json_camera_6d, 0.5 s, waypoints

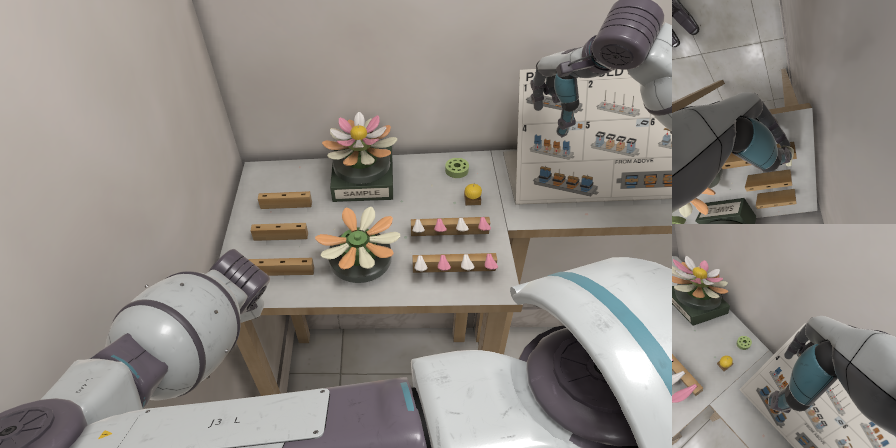R 429 -219 1081, 11 68 72, -25 -68 69, 46, tips 22 12 153, 22 103 155, 8 54 93. L -211 109 1128, -28 -41 87, -27 -83 -48, 0, tips 21 -47 153, 25 -67 155, 8 -54 88. Base. Camera 928, -11 -68 -72
{"right": {"position": [0.429, -0.219, 1.081], "rotation": [-0.962, 0.256, -0.097, -0.251, -0.684, 0.685], "gripper": 0.046, "thumb": [0.022, 0.012, 0.153], "index": [0.022, 0.103, 0.155], "middle": [0.008, 0.054, 0.093]}, "left": {"position": [-0.211, 0.109, 1.128], "rotation": [-0.921, 0.371, -0.119, -0.274, -0.834, -0.478], "gripper": 0.000, "thumb": [0.021, -0.047, 0.153], "index": [0.025, -0.067, 0.155], "middle": [0.008, -0.054, 0.088]}, "base": [0.000, 0.000, 0.000]}

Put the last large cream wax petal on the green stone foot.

{"right": {"position": [0.429, -0.219, 1.081], "rotation": [-0.962, 0.256, -0.097, -0.251, -0.683, 0.685], "gripper": 0.046, "thumb": [0.022, 0.013, 0.153], "index": [0.022, 0.104, 0.155], "middle": [0.008, 0.054, 0.093]}, "left": {"position": [-0.144, 0.042, 1.124], "rotation": [-0.985, 0.133, 0.106, -0.167, -0.877, -0.451], "gripper": 0.000, "thumb": [0.022, -0.058, 0.149], "index": [0.026, -0.058, 0.151], "middle": [0.009, -0.054, 0.081]}, "base": [0.000, 0.000, 0.000]}
